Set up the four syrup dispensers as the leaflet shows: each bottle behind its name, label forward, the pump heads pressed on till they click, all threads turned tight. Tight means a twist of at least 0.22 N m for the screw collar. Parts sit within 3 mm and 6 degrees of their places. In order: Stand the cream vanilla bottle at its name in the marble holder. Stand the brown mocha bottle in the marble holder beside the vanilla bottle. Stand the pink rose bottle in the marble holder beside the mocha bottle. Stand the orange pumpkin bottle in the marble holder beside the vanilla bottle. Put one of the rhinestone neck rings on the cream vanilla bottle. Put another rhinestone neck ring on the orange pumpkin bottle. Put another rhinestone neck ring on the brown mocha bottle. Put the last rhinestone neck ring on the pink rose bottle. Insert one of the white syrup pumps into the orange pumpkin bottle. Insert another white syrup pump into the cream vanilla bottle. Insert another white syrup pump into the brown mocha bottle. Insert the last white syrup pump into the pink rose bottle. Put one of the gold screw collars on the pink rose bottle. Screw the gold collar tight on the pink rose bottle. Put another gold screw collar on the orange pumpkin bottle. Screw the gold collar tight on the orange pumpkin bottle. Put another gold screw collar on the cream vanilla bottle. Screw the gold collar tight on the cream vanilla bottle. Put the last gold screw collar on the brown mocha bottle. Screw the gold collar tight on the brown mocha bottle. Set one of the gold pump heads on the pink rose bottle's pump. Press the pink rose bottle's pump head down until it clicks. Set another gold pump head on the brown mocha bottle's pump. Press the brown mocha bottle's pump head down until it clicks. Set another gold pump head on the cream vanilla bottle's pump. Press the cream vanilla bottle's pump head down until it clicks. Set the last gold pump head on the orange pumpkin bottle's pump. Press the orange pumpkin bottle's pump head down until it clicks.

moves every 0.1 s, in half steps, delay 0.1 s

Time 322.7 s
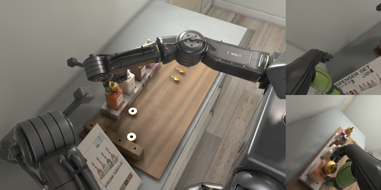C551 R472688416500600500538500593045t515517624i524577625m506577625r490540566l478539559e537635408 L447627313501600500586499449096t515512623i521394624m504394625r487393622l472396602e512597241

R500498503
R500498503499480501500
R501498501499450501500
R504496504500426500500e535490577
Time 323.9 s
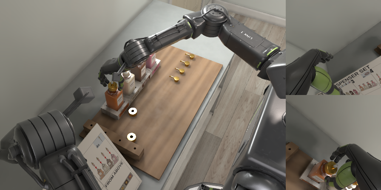C551 R471687416501600500408501538045t515517624i524577625m506577625r490540566l478539560e561634442 L447627313501600500586499449096t515512623i521394624m504394625r487393622l472396602e512597241

R503496503499416501500
R503498503499420501500
R503500503499420501500
R503498503499420501500
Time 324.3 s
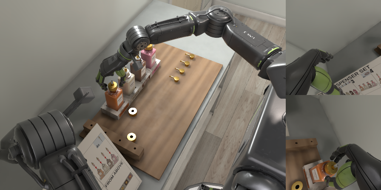C551 R472687416501600501403501475045t515517624i524577625m506577625r490540566l478539560e567639447 L447627313501600500586499449096t515512623i521394624m504394625r487393622l472396602e512597241

R501496501499418501500
R503498500500412500500
R504500501500414500500t500512500i500489500m500489500
R501498501500422503500
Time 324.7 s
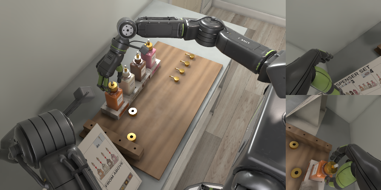C551 R472688417501600500437501422044t515517624i524577625m506576625r490540566l478539560e560646442 L447627313501600500586499449096t515512623i521394624m504394625r487393622l472396602e512597241

R503498500500444503500t500510500i499489500m500490500
R506498500501474501500t500504499i499501500m500500499r500500499
Rt500516495i499497498m500496497r500500497l501501498
R506498503500502500500t501519494i499496498m500495497
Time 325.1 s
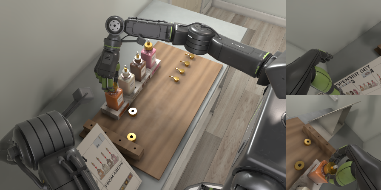C551 R472688417500600500467500406030t516524625i524569626m506570625r490540566l478539559e550646432 L447627312501600500586499449096t515512623i521394624m504394625r487393622l472396602e512597241

R504498501500518500500t501516495i499494498m500493497r500500497l501501497
R503498500501542499500t501518495i499488498m500487497r500500497
R503498500501564499500m500487496r500500497l500500498
R503498500500580500500i499489498r500500497l500500498
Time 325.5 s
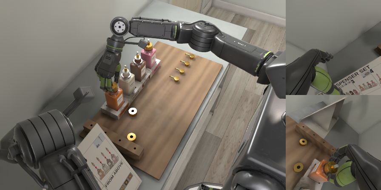C551 R472688417501600501447501415028t515526624i524569625m506570625r490540562l479540556e554647436 L447627313501600500586499449096t515512623i521394624m504394625r487393622l472396602e512597241

R504500501499586501500t501521494r500500497l500500498
R503500500499584501500t502524492i498489497m499487496l500501498e541476533
R503500500500582500500t503527491i498488496m499485495r500501498l500501498
R503500500501582499500t504528490i498487496r500501498l500501498
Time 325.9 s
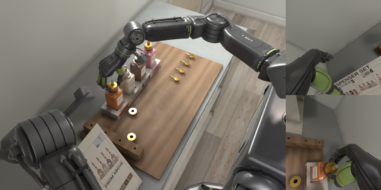C551 R472688416500600500407500463027t514526624i524568625m506570625r490540559l478541553e566645446 L447627313501600500586499449096t515512623i521394624m504394625r487393622l472396602e512597241

R501502501500584500500l500501498e496480496
R501502501500588500500r500501499
R501502501499596499500
R501502501499604499500
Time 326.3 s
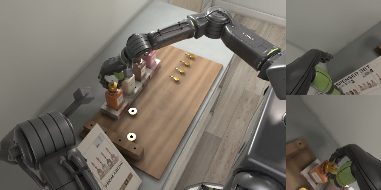C551 R472688416500600500404500527027t514527624i525568625m505569625r490541557l478542551e565639446 L447627312501600500586499449096t515512623i521394624m504394625r487393622l472396602e512598241

R501502501501608499500r499501499
R501502501501608499500
R501502501500608497500e431498418
R503502503500608497500
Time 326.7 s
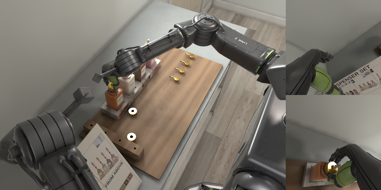C551 R471688416499600500453500588027t514526624i525567625m505569625r490542556l478542551e553638435 L447627312501600500586499449096t515512623i521394624m504394625r487393622l472396602e512598241

R504502501501600499500
R504502501501590499500
R504502501499574499500
R506502500499544499500
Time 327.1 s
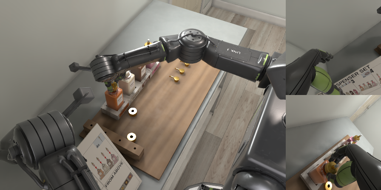C551 R471688416500600501523499597027t514526624i525567625m505569625r490542556l478542551e540639416 L447627312501600500586499449096t515512623i521394624m504394625r487393622l472396602e512597241

R506502500499520499500t503517495i498492498m500491497
Rt501503500i500499500m500498500
R506502500499502501500t500498500i500502500m500502500
R506502500500502500500t500497500i500504500m500504500
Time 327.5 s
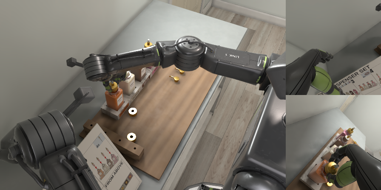C551 R471688416500600500537500593029t514524624i525568625m505570625r490542556l478542551e537640408 L447627313501600500586499449096t515512623i521394624m504394625r487393622l472396602e512597241

R504502501499502499500t500492500i500508500m500508500r500499501l500499501
Rt501492500i500507500r501497503l500500503
Rm501503500r500499506l500499504
R504496498t501498500i499502500r500499505
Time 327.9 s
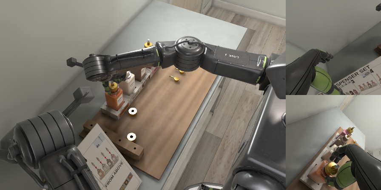C551 R471688417500600500538500593045t514517624i525576625m506577625r490540558l478541553e537641408 L447627313501600500586499449096t515512623i521394624m504394625r487393622l472396602e512597241

Rt500501500l501498505
Rt500501500r500500502l501498503
Rr500500502l501499503
Rr500500502
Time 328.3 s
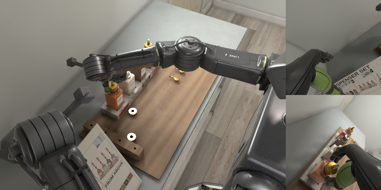C551 R471688416500600500538500593046t515516624i524577625m506577625r490540563l479539558e537640408 L447627313501600500586499449096t515512623i521394624m504394625r487393622l472396602e512597241

R504496501r500500502
R504496501500478500500l500500501
R504496501500448500500r500500501e526486560
R504498501499424501500
R504498501499408501500
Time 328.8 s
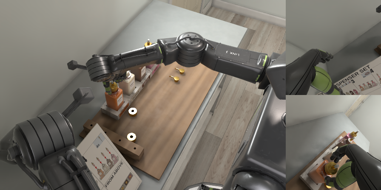C551 R471688416500600500520500598046t515516624i524577625m506577625r490540565l479539560e540639414 L447627312501600500586499449096t515512623i521394624m504394625r487393622l472396602e512597241

R506498500500402500500
R504498498500402500500e554492573
R504498498499402501500
R503496500497402500500
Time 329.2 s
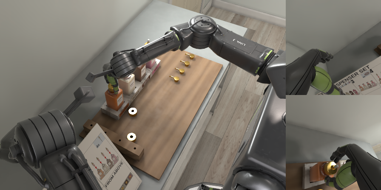C551 R471688416500600501450500586046t515516624i524577625m506577625r490540565l478539560e551637433 L447627313501600500586499449096t515512623i521394624m504394625r487393622l472396602e512597241

R503496500497400500500e557510554
R504498501499402501500
R504498501499408501500e538510530
R503498503496416502500
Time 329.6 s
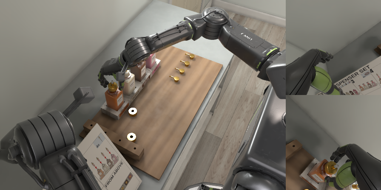C551 R472688416501600501404501528046t515516624i524577625m506577625r490540566l478539560e564639445 L447627313501600500586499449096t515512623i521394624m504394625r487393622l472396602e512597241

R500496503497420503500
R501498501499422501500
R503496503499420501500
R503496503499418501500
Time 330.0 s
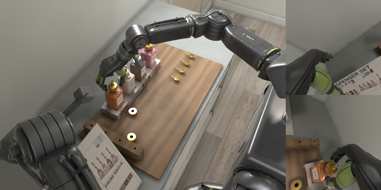C551 R472688416500600500406501466046t515516624i524577625m506577625r490540566l478539560e566643447 L447627313501600500586499449096t515512623i521394624m504394625r487393622l472396602e512597241

R503498503500414500500
R503498500501416501500t500512500i500489500m500488500
R503500500500424503500
R503498500500444500500t500511500i500489500m500493500
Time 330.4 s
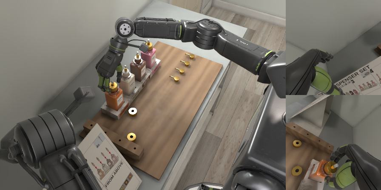C551 R472688417500600500444500417040t515519624i524574625m506574625r490540566l478539560e557648439 L447627313501600500586499449096t515512623i521394624m504394625r487393622l472396602e512597241

R504498501500474500500t500505498i500500499m500499498l500500499
Rt501516495i499496498m500494496r500501498l501500497
R506498503501502501500t502523492i498492497m499490495r500500497
R504496501501516501500t501516495i499493498m499492497r500500497l501501497
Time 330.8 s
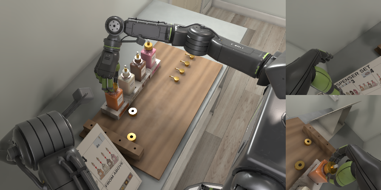C551 R472688417500600500467500406029t515526624i524570625m506570625r490540565l479539559e550646431 L447627312501600500586499449096t515512623i521394624m504394625r487393622l472396602e512597241

R503496500500542500500t501517495i499489498m500489497r500500497l501501497
R504496498500566500500r500500497e553504558
R504498498500580500500r500500497l500500498
R506498500500586500500t502521494i498489497m499488496r500501497l500500498
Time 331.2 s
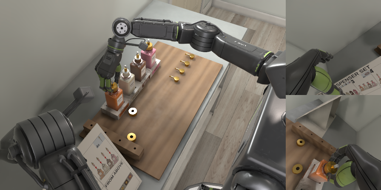C551 R472688417500600500441501419028t515526624i524569625m506569625r490540561l479540555e558648440 L447627313501600500586499449096t515512623i521394624m504394625r487393622l472396602e512597241

R503498500500586500500t503524493i498488497m499487496l500500498
R503500500500582500500t504527491i498487496m499485495r500501498l500501498
R503500500500582500500r500501498
R501500501500584500500
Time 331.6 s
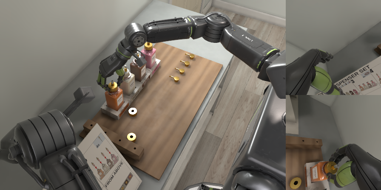C551 R472688416500600500404500471027t514527624i524568625m506569625r490541558l479540552e567644447 L447627313501600500586499449096t515512623i521394624m504394625r487393622l472396602e512597241

R501500501500586500500r499501499l500501499
R501502501500594497500
R500502500500604497500
R500502500500608500500r500501499
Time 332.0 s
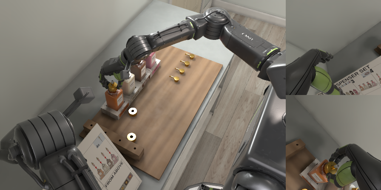C551 R471688416500600500407500536027t515526624i524568625m505568625r490542556l478542551e563639444 L447627312501600500586499449096t515512623i521394624m504394625r487393622l472396602e512597241

R501502501500608500500e432494430
R501502501501608499500
R503502503501608499500
R504502501500600497500
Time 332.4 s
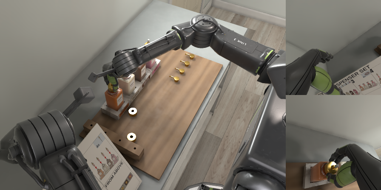C551 R471688416499600500453500588027t515526624i524568625m505568625r490543556l478542551e549638430 L447627312501600500586499449096t515512623i521394624m504394625r487393622l472396602e512597241

R504502501500590497500e448508404
R506502500499574499500
R506500500500544500500
R506500500500520500500t502517495i498492498m500492497
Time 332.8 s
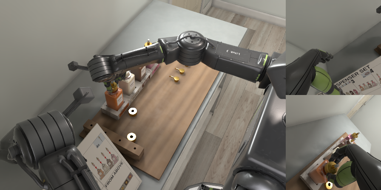C551 R471688416500600500523500597027t515526624i524568625m505568625r490543556l478542551e538640412 L447627312501600500586499449096t515512623i521394624m504394625r487393622l472396602e512597241

Rt500503500i500499500m500498500
R504500501499502499500t500498500i500502500m500502500
R504500501500502500500t500497500i500504500m500504500
Rt501493500i500508500m500508500r500499501l500499501
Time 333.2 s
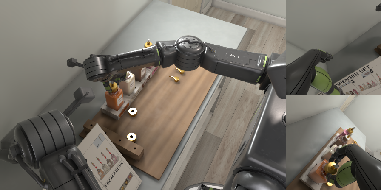C551 R471688416500600500537500593030t514524624i524569625m505569625r490543556l478542551e537640408 L447627313501600500586499449096t515512623i521394624m504394625r487393622l472396602e512597241

R503500500t501492500i500508500r500497503
Rt501495500i500504500m501504500r500498506l501498505
Rl501499504
Rr500500503l501498504
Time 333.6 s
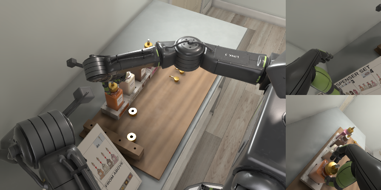C551 R471689416500600500538500593046t515516624i524577625m506577625r490540559l478540553e537640408 L447627313501600500586499449096t515512623i521394624m504394625r487393622l472396602e512597241

Rr500500502l501499503
R504496501500502500500r500500502
R504496501500492500500r500500502l500500502
R503496500499464501500r500500502
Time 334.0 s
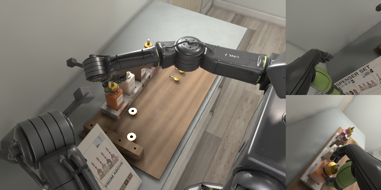C551 R471688416500600500538500593046t515516624i524577625m506577625r490540563l479539558e537640407 L447627313501600500586499449096t515512623i521394624m504394625r487393622l472396602e512597241

R504496501499434501500r500500502l500500501
R506498503500414500500l500500501e543486585
R506498503500404500500
R504498498499402499500
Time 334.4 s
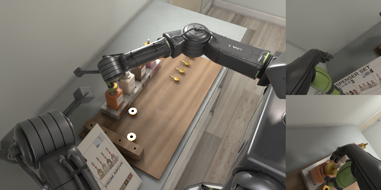C551 R471688417500600501485499599046t515516624i524577625m506577625r490540566l479539559e544639422 L447627313501600500586499449096t515512623i521394624m504394625r487393622l472396602e512597241

R503496497497402500500e560494573
R504498498499402501500
R503498500499402501500
R503496500497400500500e555512549
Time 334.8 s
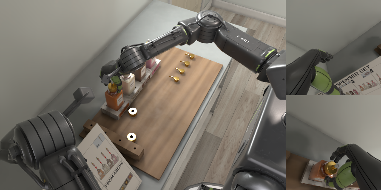C551 R471688416501600500421500561046t515516624i524577625m506577625r490540566l478539559e556638438 L447627312501600500586499449096t515512623i521394624m504394625r487393622l472396602e512598241

R504496501497404500500
R503498503499412501500e530508523
R501498501497418503500
R501496501497422503500
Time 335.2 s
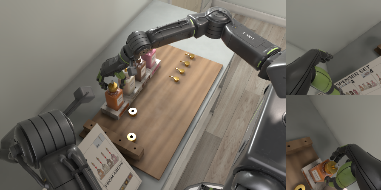C551 R472688416501600501400501495046t515516624i524577625m506577625r490540566l478539559e566640447 L447627313501600500586499449096t515512623i521394624m504394625r487393622l472396602e512597241

R503498503499422501500
R503498503499418501500
R503498503500416500500
R501498501500414500500t500506500i500495500m500494500
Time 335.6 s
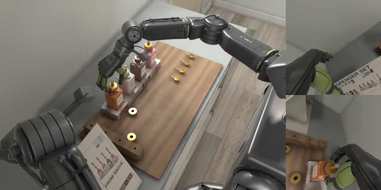C551 R472688417501600500421500439046t515516624i524577625m506577625r490540566l478539559e564646445 L447627313501600500586499449096t515512623i521394624m504394625r487393622l472396602e512597241

R503498500500420503500t500512500i500489500m500488500
R503498500500432503500t500512500i500489500m500489500
R504498501500460500500t500502499i499500500m500499499
R506498500t500511497i499498499m500497498r500500498l501501499
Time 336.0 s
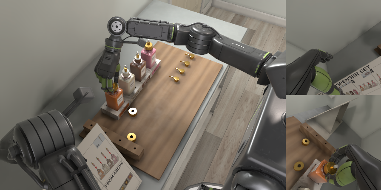C551 R471688416500600499464500407030t516523625i524569625m506568626r490540566l478539559e552647434 L447627312501600500586499449096t515512623i521394624m504394625r487393622l472396602e512597241

Rt501522493i498492498m500492496r500500497l501500497
R504496501501506501500t502526491i499488496m499488495r500500497l501500497
R504496501501528501500t502524492r500500497l501500497
R503498500500554500500t502526492i498485496m499485495r500500497
